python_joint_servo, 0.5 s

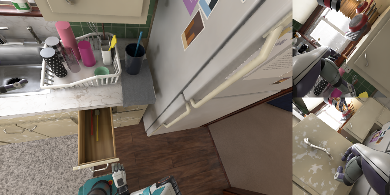R joints 10 41 -107 87 88 96 -46, 215 -151 80, 81 14 -57, 56 10 82, 6, tips 17 30 104, 18 66 105, 7 36 87, -8 31 78, -18 32 70. L joints 35 31 -19 133 5 -61 111, 556 125 649, 70 -71 -7, -70 -67 -25, 93, tips 15 10 122, 21 -103 119, 4 -105 123, -13 -106 119, -28 -101 98. Torso joints 496. Camera 226 -192 1064, 40 -24 -89, -19 -97 18
right.servo_j([0.173, 0.717, -1.869, 1.523, 1.544, 1.672, -0.796])
right.gripper.move(0.006)
right.move_thumb(0.017, 0.030, 0.104)
right.move_index(0.018, 0.066, 0.105)
right.move_middle(0.007, 0.036, 0.087)
right.move_ring(-0.008, 0.031, 0.078)
right.move_little(-0.018, 0.032, 0.070)
left.servo_j([0.609, 0.546, -0.336, 2.314, 0.086, -1.063, 1.931])
left.gripper.move(0.093)
left.move_thumb(0.015, 0.010, 0.122)
left.move_index(0.021, -0.103, 0.119)
left.move_middle(0.004, -0.105, 0.123)
left.move_ring(-0.013, -0.106, 0.119)
left.move_little(-0.028, -0.101, 0.098)
torso.move(0.496)

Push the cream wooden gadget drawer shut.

right.servo_j([0.328, 0.712, -1.822, 1.505, 1.658, 1.522, -0.754])
right.move_index(0.018, 0.065, 0.105)
right.move_middle(0.006, 0.037, 0.087)
right.move_ring(-0.008, 0.031, 0.077)
left.servo_j([0.611, 0.545, -0.336, 2.311, 0.087, -1.063, 1.931])
